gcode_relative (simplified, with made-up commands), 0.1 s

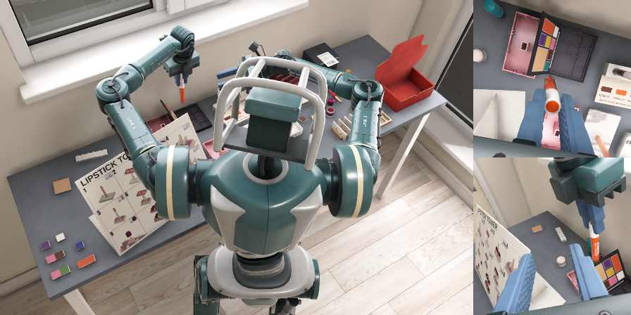R 526 97 346, -10 95 -29, 99 10 0, 38. L 588 235 287, 14 9 -99, 52 -85 -1, 16. Base. Camera -564 99 1366, 60 -3 -80, -2 -100 2

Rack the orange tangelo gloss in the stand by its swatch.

T2 G91 G1 X0.0 Y0.0 Z0.0 A0.0 B0.0 C0.0 S0.0
M100 (base) 9.7 -17.2 0.1
